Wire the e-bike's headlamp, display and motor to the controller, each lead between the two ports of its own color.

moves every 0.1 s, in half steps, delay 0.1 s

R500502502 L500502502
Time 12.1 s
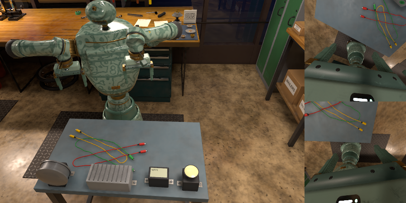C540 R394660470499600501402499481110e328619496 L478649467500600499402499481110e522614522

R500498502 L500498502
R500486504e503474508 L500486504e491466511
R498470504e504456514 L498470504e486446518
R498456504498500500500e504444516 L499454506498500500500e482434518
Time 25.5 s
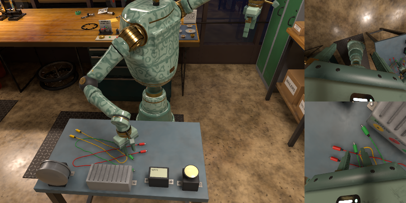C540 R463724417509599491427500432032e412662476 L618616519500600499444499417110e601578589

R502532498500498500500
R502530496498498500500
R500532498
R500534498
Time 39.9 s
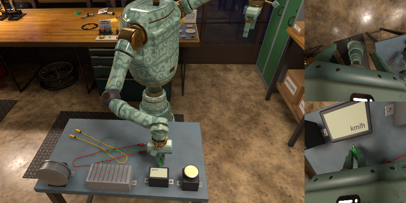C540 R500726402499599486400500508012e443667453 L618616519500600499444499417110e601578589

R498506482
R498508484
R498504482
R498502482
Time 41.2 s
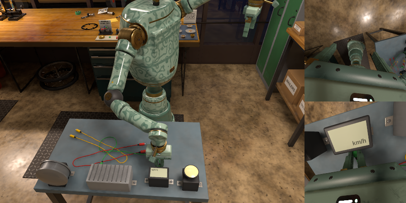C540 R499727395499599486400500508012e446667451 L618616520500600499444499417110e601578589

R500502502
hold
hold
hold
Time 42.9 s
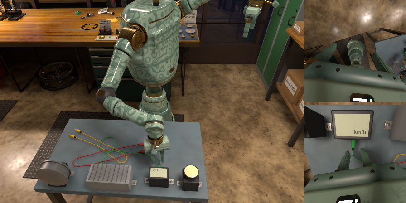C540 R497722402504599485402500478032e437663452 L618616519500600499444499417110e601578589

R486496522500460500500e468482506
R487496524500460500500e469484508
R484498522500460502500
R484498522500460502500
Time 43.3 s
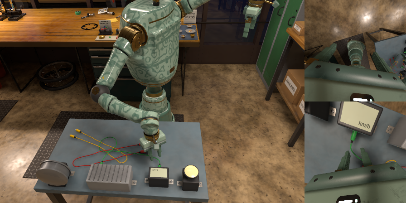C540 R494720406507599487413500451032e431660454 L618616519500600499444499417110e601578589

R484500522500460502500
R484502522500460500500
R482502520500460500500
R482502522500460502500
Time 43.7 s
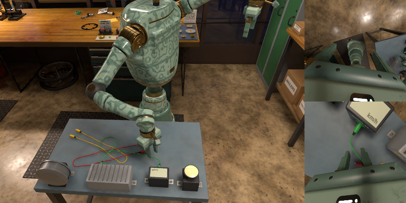C540 R490720411511599490431500428032e426658456 L618616519500600499444499417110e601578589

R482504522500460502500
R482504522500460502500
R482506520500460502500e480494514
R482506520500460502500
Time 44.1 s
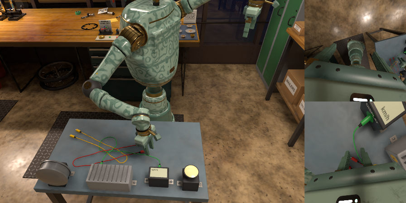C540 R486720415512599494454500411032e421656459 L618616519500600499444499417110e601578589

R480508520500460502500
R482506520500460502500
R482508520498460500500
R482510520498458500500
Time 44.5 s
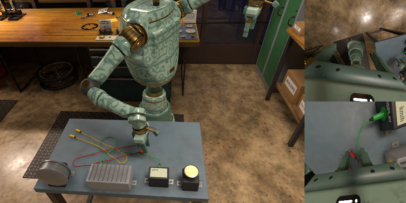C540 R483720419513599498482500402032e418656462 L618616519500600499444499417110e601578589

R480512518500460502500
R482512518500462502500
R484516516500464502500
R487518514500470502500
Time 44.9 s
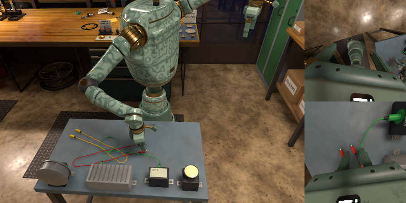C540 R479722423513599501511500401032e415656465 L618616519500600499444499417110e601578589

R491514509500484500500
R496506502500494500500
hold
hold
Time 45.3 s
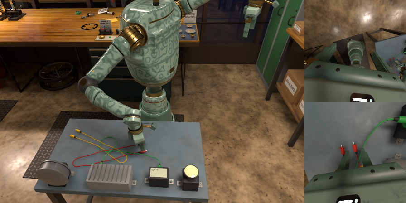C540 R477724425513599503522500402032e414656466 L618616519500600499444499417110e601578589

R500504500
hold
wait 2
R500512504500500500493e499504506
R499522506
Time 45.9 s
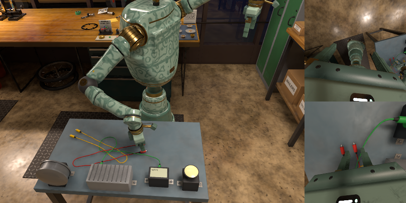C540 R477724425512599503522500402030e414656466 L618616519500600499444499417110e601578589

R499530506
R498532504
R500534502
R500534500
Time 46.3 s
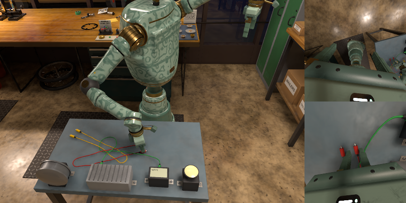C540 R477730426512599503522501402025e416659468 L618616519500600499444499417110e601578589

R500528500
R498522498
R498514500
hold
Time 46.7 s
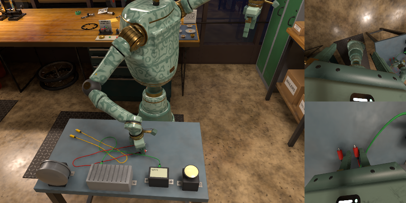C540 R477735426512599503522501402025e417662469 L618616519500600499444499417110e601578589

hold
R500504500498500500475
hold
hold
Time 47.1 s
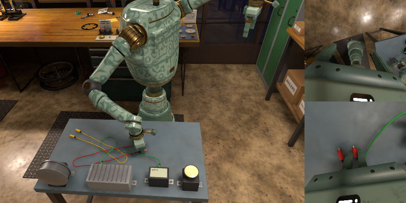C540 R477735427512599503522500402012e417662469 L618616519500600499444499417110e601578589

hold
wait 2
R500490498500508500500
R498478496500518500500
R494474497502528498500
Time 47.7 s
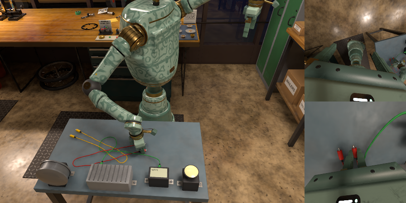C540 R477734426512599502520500402012e417662469 L618616519500600499444499417110e601578589

R490476497502536498500
R485476496500538500500e483488508
R483478492500540500500
R481482490500540500500
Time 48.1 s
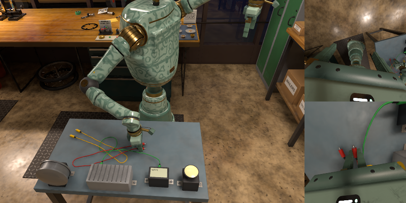C540 R475728425513599499497500400012e414660471 L618616519500600499444499417110e601578589

R477484491502538500500
R475488489500538500500
R473490489500540500500
R473492489500540500500
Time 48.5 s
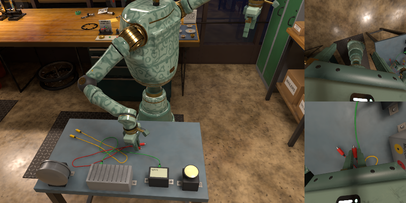C540 R470725423512599496469500405012e411658473 L618616519500600499444499417110e601578589

R472494487500538498500
R472496487500538498500
R472498487500540500500
R472500487500540500500
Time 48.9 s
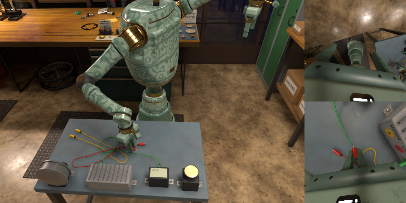C540 R465723421511599493446500416012e409658476 L618616519500600499444499417110e601578589

R470502485500538500500
R470502485502538500500
R472502485500540500500e497500506
R472504485500540500500
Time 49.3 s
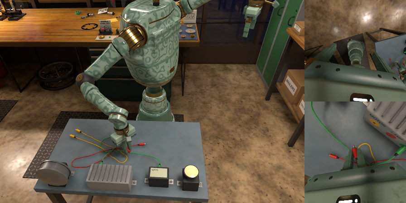C540 R460722418508599490425500434012e408658477 L618616519500600499444499417110e601578589

R470506485500538500500
R472506483500538498500
R472506483500540498500
R474508483500540500500
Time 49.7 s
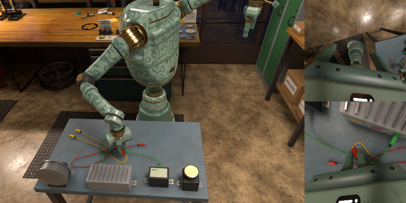C540 R453723415505599488408500461012e408659478 L618616519500600499444499417110e601578589

R476510483500538500500
R478512480500538500500
R478512480500538500500
R481514478500534500500
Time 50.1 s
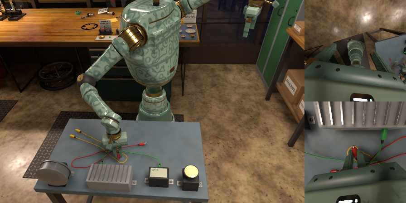C540 R448724411501599487401500489012e409659478 L618616519500600499444499417110e601578589

R486516480500526500500
R492512487500514500500
R497506494
hold
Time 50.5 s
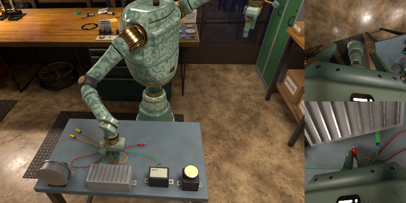C540 R445727407499599488400500507012e411660476 L618616519500600499444499417110e601578589

hold
R500502500500500498500
hold
hold
hold
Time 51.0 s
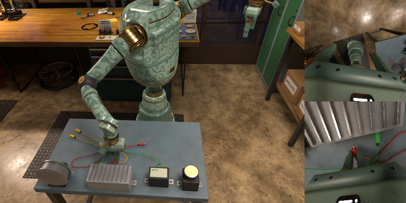C540 R445727407499599487400500508012e411660476 L618616519500600499444499417110e601578589

R495500493
R490498485
R492500483
R496504484
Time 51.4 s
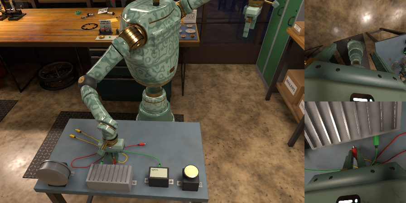C540 R444726405499599487400500508012e411660475 L618616519500600499444499417110e601578589

R496506484
R496506482
R498504482
R500502482
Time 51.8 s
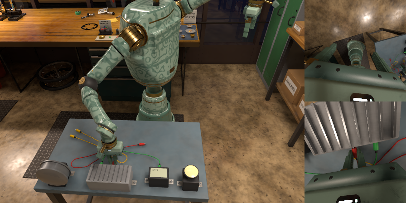C540 R443727402499599488400500508012e413660472 L618616519500600499444499417110e601578589

R497500478
R499500474496502500500e509498489
R497498476
hold
